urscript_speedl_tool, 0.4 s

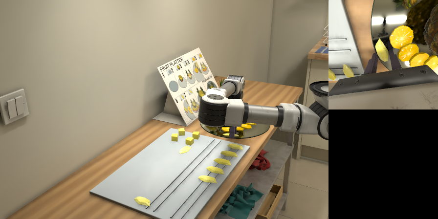R 267 701 1362, -1 100 -1, 37 1 93, 33. Base. Camera 718, -2 39 92, 100 4 0

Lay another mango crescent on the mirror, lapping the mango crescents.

speedl(in_tool([0.025, -0.072, -0.086, 0.00, 0.00, 0.04]), a=5)
rq_move(173)
set_base([0.000, 0.000, 0.000])
